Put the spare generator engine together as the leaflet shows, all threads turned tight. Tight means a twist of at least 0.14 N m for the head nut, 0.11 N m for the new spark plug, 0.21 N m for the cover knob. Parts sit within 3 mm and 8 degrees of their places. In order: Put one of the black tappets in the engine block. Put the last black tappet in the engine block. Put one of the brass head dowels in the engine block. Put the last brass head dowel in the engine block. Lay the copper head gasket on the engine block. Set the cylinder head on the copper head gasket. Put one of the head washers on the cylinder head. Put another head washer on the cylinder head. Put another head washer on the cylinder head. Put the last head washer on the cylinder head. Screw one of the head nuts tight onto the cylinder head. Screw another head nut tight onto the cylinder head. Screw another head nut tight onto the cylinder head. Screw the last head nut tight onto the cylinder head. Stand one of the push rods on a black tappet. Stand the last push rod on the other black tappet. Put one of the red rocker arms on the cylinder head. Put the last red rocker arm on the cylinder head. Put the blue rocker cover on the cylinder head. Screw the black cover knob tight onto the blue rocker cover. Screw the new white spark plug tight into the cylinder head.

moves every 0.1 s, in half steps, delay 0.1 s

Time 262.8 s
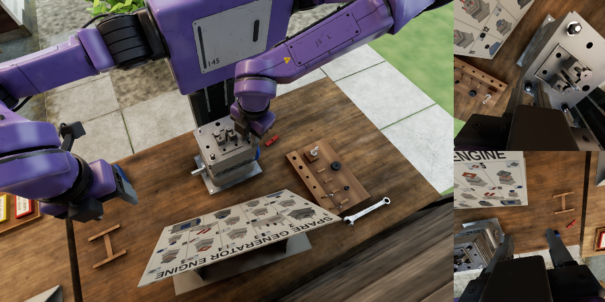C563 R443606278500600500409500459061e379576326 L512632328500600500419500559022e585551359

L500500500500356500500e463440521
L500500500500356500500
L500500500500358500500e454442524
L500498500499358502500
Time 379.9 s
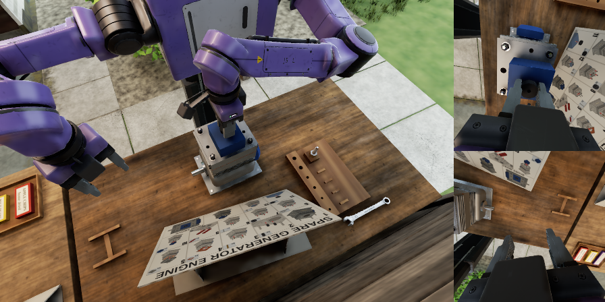C563 R436606292500600500435500424060e372575341 L496620330500600500531500405029e569591362

L500504500501630498500e478548503
L500504500500594500500
L500504500500552500500
hold
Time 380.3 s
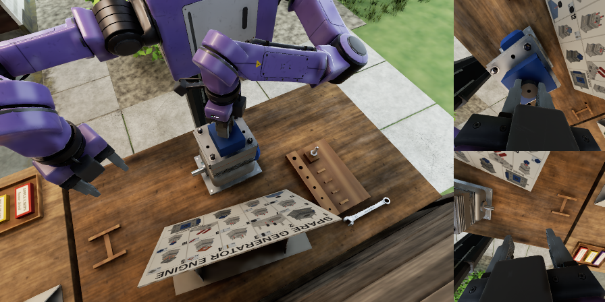C563 R436606292500600500435500424060e372575341 L496620330500600500460500408029e566597362

hold
hold
L500504500500500500512
hold
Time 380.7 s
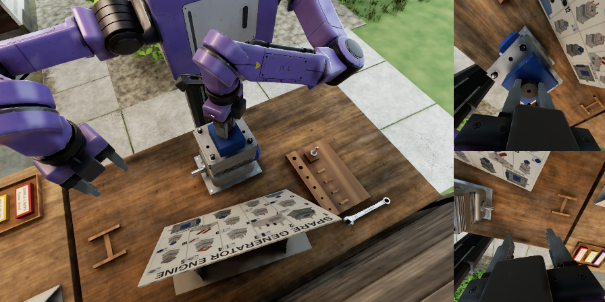C563 R436606292500600500435500424060e372575341 L496620330500600500452500412029e566598362

L500502500
hold
L502498501500492500500
L502500501500454500500
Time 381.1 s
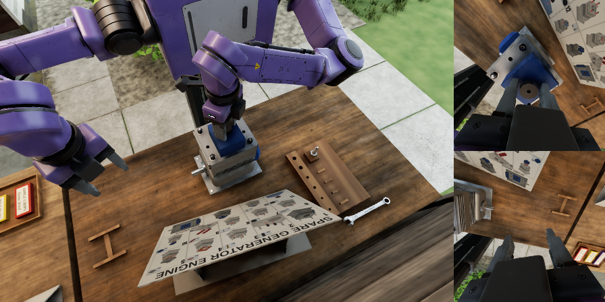C563 R436606292500600500435500424060e372575341 L496621330500600500452500412041e566598362

L500500500500408500500
L500498500500374500500e520448496
L500498500500360500500
L499498502499358502500e521446501
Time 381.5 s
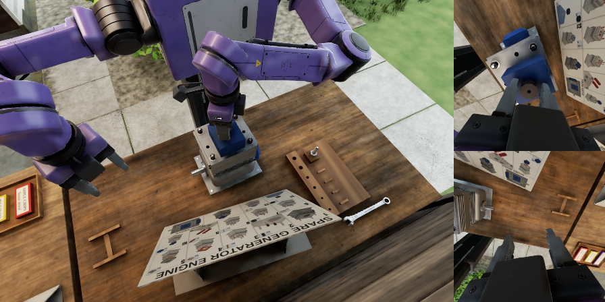C563 R436606292500600500435500424060e372575341 L496621330501600500492500400041e568593362

L500498500497358501500
L499498502497358501500e514440503
L502498501500358500500
L500498500500356500500e507438504
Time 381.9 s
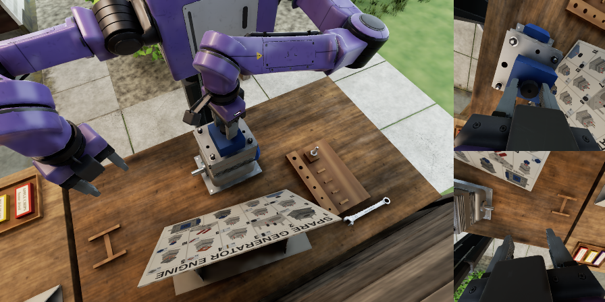C563 R436606292500600500435500424060e372575341 L496620330500600499568499427041e571583362

L500500500500356500500
L500500500500356500500
L502500501499358502500e502430513
L502498501499358502500e497436514
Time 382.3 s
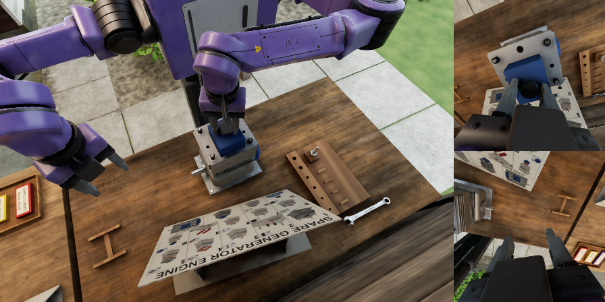C563 R436606292500600500435500424060e372574341 L496620330501600500600499502041e572571363

L500498500499358502500
L500498500500358500500e488436515
L500500500500358500500
L500500500500356500500e483438518
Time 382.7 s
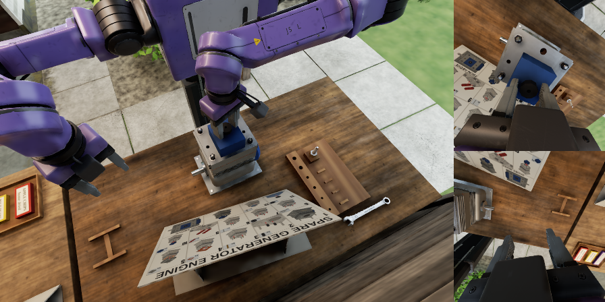C563 R436606292500600500435500424060e372575341 L496620330500600499566500576041e571560366

L500500500500356500500
L499498502500356500500e476438521
L502498501500358500500
L500498500499358502500
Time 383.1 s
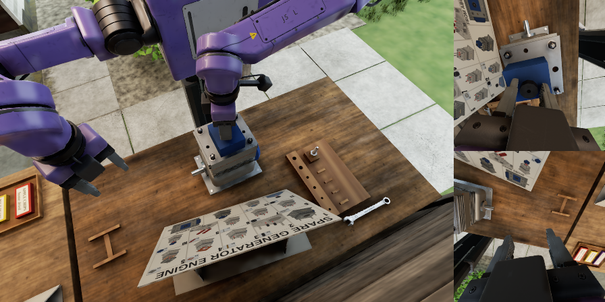C563 R436606292500600500435500424060e372575341 L496620330501600500487500599041e568549369

L500500500499358502500e464440530
L500500500500358500500
L502500501500358500500e455448531
L502498501500356500500
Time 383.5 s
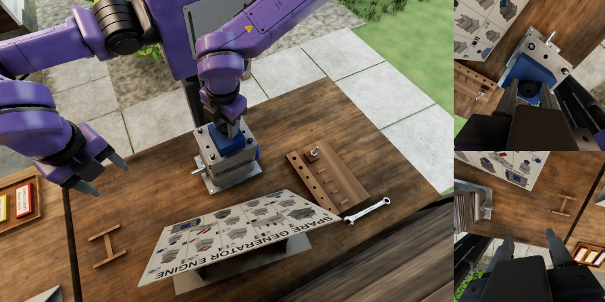C563 R436606292500600500435500424060e372575341 L496620330500600500418500557041e562538374

L500500500500356500500e448450533
L500500500500358500500
L500500500500358500500
L500498500500358500500e438464538
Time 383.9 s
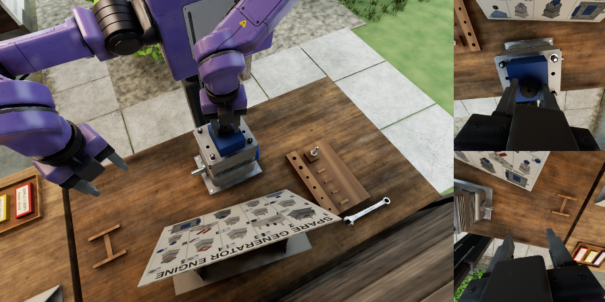C563 R436606292500600500435500424060e372575341 L496620330500600500403500477041e553529380

L500498500498364499500e449474531
L500498500497404501500
L500500500499448502500
hold
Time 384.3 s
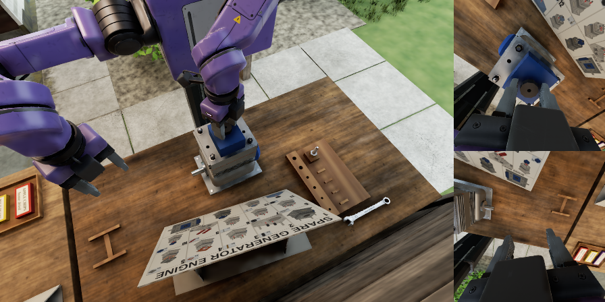C563 R436606292500600500435500424060e372575341 L495620330501600500446500416041e543524385

hold
hold
hold
L500500500500502500492
